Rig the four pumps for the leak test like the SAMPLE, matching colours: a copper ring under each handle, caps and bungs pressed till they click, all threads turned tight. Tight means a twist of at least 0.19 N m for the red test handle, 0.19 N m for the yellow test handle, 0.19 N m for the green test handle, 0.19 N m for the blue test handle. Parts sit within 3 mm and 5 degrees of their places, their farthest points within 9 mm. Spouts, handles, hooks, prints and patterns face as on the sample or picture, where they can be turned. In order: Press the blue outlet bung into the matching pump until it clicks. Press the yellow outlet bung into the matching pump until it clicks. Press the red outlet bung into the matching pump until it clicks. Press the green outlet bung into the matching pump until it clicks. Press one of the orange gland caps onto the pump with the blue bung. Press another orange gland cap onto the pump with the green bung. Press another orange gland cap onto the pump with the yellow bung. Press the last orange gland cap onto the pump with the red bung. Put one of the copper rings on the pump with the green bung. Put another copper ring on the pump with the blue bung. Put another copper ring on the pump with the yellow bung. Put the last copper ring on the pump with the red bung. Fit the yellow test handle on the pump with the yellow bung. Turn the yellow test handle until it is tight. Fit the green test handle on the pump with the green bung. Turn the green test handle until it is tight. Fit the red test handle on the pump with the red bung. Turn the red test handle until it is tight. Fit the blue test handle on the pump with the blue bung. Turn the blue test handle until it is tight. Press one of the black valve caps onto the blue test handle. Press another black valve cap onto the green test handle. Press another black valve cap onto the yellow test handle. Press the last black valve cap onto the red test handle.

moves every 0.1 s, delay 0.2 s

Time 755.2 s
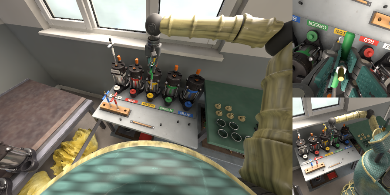C550 R507594392500600500404500530012e618533339

R553477523e524499481
R552480526e520500484
R550483529e515501488
R542489530e508502494
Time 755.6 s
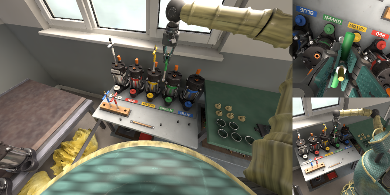C550 R532582401500600500404500529012e630532330

R532496529
R520502524
R509504517
R502503509
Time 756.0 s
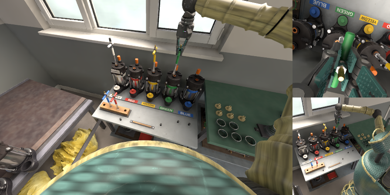C550 R551577413500600500404500530012e634533327

hold
hold
hold
R499504500
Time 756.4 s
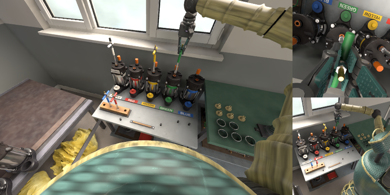C550 R554578418500600500404500530012e634533328

R499508500
R499509500500499500500
R499507500
R499508500e502507501
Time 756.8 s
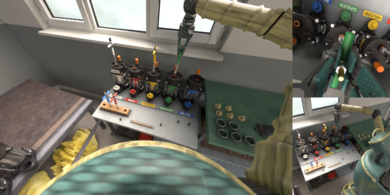C550 R554580418500600500404500530012e634534328

R499508499
R499506499
hold
hold
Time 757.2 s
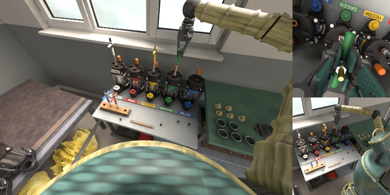C550 R554584418500600500404500529012e634536329

R500501501500522500500
R499501500500544500500e499495499
R499501500500552500500
R500501501500551500500e499493498
